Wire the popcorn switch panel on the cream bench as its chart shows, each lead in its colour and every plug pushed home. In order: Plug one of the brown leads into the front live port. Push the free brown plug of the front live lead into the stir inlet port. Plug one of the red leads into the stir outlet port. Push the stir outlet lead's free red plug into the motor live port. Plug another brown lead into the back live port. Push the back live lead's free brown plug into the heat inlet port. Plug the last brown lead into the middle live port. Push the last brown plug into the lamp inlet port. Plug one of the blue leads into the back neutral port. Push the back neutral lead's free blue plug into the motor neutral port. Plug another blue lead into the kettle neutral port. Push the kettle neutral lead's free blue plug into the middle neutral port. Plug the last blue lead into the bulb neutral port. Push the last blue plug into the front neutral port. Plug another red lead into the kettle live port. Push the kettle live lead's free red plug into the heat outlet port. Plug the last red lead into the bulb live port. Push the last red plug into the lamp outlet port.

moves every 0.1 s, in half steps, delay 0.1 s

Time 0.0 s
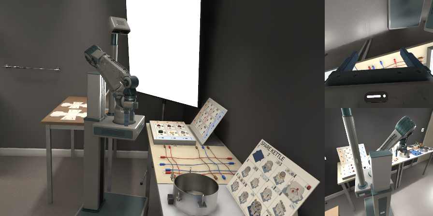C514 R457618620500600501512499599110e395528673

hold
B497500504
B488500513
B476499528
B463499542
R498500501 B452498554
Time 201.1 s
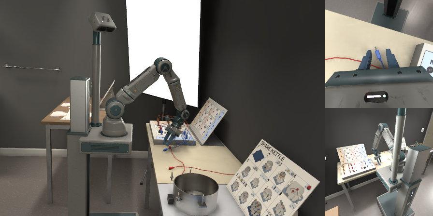C514 R514663667456587476452500588037e500536663

hold
R500496500498496505500
R500488500494488510500
R502480499488478520500
R501474497481472525500
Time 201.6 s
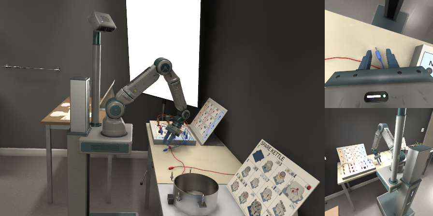C514 R514662667454585473449500586037e500537663

R503482496479470529500
R503494496480470526500
R503512496484478517500
R503524496489486510500
R501528497
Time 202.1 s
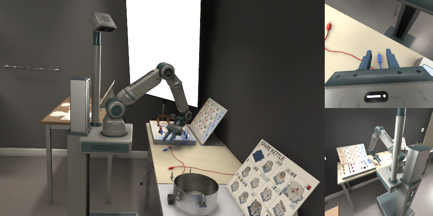C514 R515659666447568449431500572037e505545672

R500524500
hold
R500504500
hold
hold
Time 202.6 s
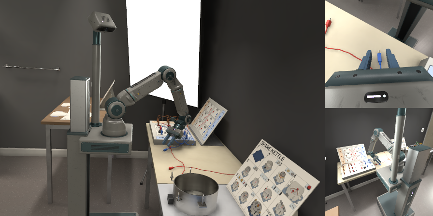C514 R515664666447566447429500570037e508550674

R500506500500500500491
R500514500500500500486
R500524500
R500528500
R499528498500498500500
R500524500
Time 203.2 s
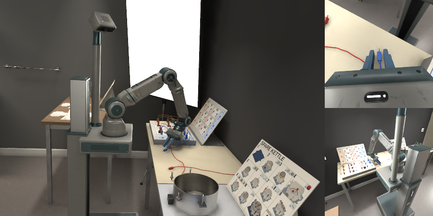C514 R515668666447566447429500570023e509553675

R500518500
R500512500
hold
hold
R500500500
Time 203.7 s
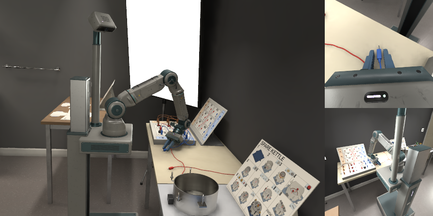C514 R515672666448566446428500570023e511556676

R500500500500500500477
hold
hold
hold
hold
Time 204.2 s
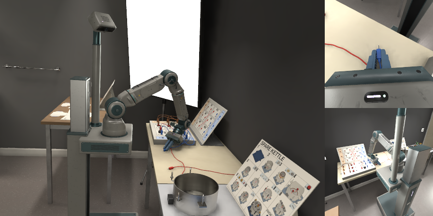C514 R515672666448566446428500569011e511556676

hold
R501490502
R500478504
R500458509
R500442513503498501500
R500426522513492500500
R499416528524484499500
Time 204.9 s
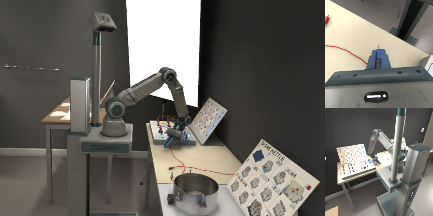C514 R515664668448566446428500569011e508550675

R497410538537474497500
R495412543547466496500
R494422546555462497500
R494434546559458497500
R494452546561458496500
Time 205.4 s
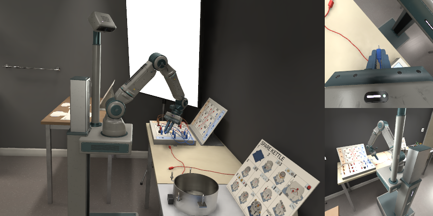C514 R514643677461583461413482547011e491529665

R495468543561458496500
R495482539562458498500
R497488538563458497500
R497492538563458495500
R496494536563458495500
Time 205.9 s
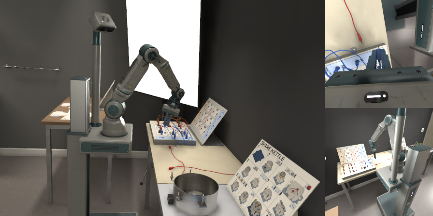C514 R512636688472596497404472498011e478519651

R498498535561458496500
R499506534559460497500
R499522534555464497500
R499542532546470497500
R500560527535478498500
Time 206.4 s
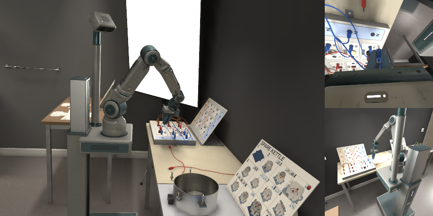C514 R512637697470589535412489454011e483522636

R500570522524484499500
R500566513515490499500
R499554507
R499536503
R498522501
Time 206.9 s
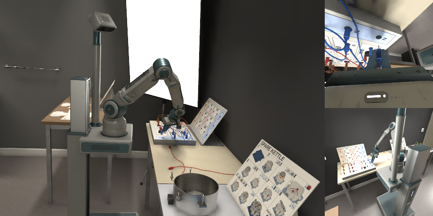C514 R512652701465581548419500441011e500538627

hold
hold
hold
R497506499499500498500
R497512499
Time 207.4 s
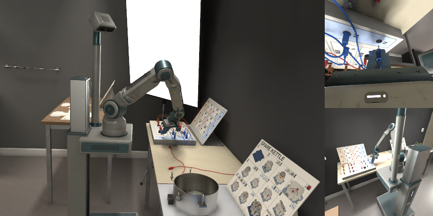C514 R511655702466581547419500441011e502540627

R497514499499500498500
R499514498
R499516498
R498520501
R500522500
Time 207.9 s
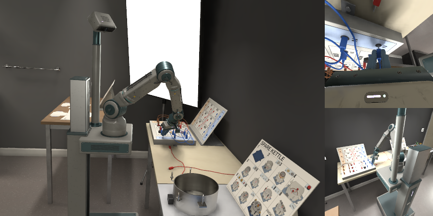C514 R511659701466582547419500441011e504542627

R502526499
R502526499
R502528499497500499500
R502524499
R502524499
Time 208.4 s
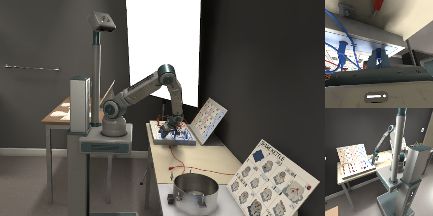C514 R511662702466581548419501441011e507546627

hold
hold
hold
R502516499
R502510499
R502504499
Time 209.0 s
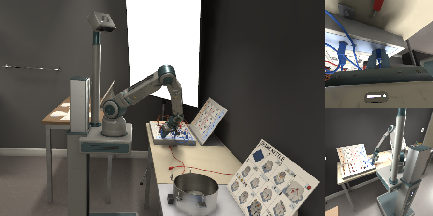C514 R511663702465581548419500441011e507546626

R502500499
R502498499
hold
hold
R502498499500500500516
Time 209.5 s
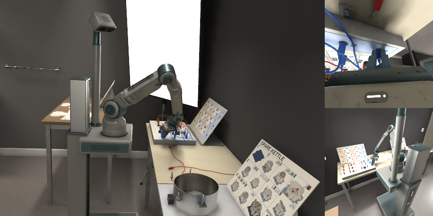C514 R511663702466582547419500441011e506545628

hold
hold
hold
R499496498
R502490495
R504476491
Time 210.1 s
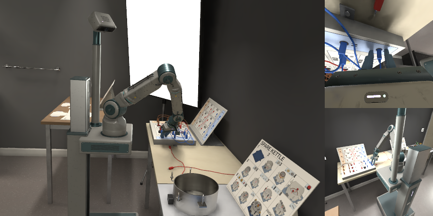C514 R511662701466582547419500441027e506545627

R510458488
R511436483499500498510
R514418479
R516416469494504496500
R518426452486510491500
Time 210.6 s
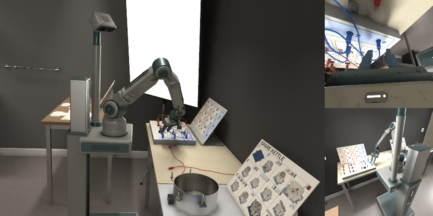C514 R513650698467582546419500441037e497536625

R522450428474516484500
R524478402464522478500
R528502380454528476500
R531516363450530476500
R531522354446530478500
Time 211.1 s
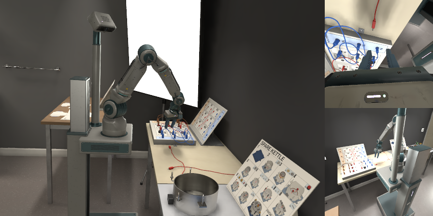C514 R519639678486595528411500455037e476519632

R530524352445530481500
R527522351444530484500
R527520351444530486500
R524520350443530489500
R523518349443530493500
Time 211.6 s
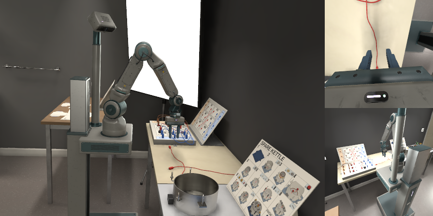C514 R526644641503599484402500480037e472516641

R523518349444530495500
R523518351443528498500e582550519
R520524355444528500500
R518530360445526503500
R515542371451524505500
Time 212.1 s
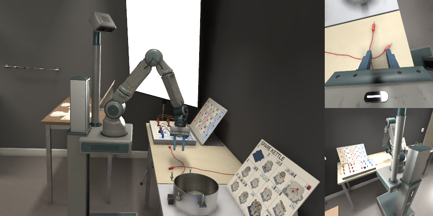C514 R531648604496580441400500506037e489526646

R513552390460520505500
R510558414471514506500
R507556440482508505500
R505548461490504503500
R503534480
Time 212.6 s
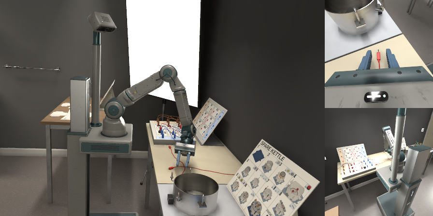C514 R534660578482559421403500522037e511547646

R502520490
hold
hold
hold
R498510501500500500486
